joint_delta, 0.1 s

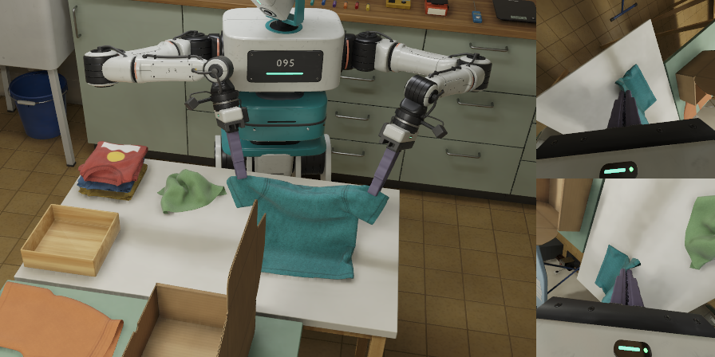R joints 105 50 -87 126 86 -79 157, 444 -130 173, 40 20 -89, -89 -14 -43, 3. L joints 98 56 -83 102 100 -75 100, 521 189 174, 28 -36 -89, 73 -52 44, 3. Torso joints 284. Base. Camera 1839 -202 1184, -80 8 -59, 7 100 3

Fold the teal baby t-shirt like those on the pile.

R498486478527501496527502 L492517488543485491513503 T501 B500500500
